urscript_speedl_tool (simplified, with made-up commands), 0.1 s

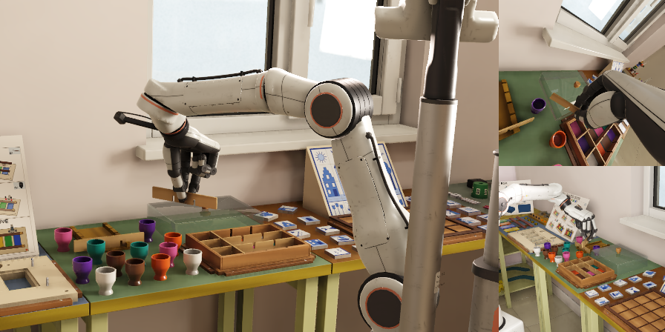R -133 463 1737, 3 99 12, 39 -12 91, 0, tips 22 58 176, 34 76 178, 10 76 178, -15 61 79, -31 60 72. Base. Camera 1382, 1 22 98, 100 -4 0

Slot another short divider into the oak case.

speedl(in_tool([-0.180, 0.064, 0.019, -0.02, -0.10, 0.69]), a=5)
rq_move(255)
set_thumb([0.000, 0.000, 0.000])
set_index([0.000, 0.000, 0.000])
set_middle([0.000, 0.000, 0.000])
set_ring([0.000, 0.000, 0.000])
set_little([0.000, 0.000, 0.000])
set_base([0.000, 0.000, 0.00])
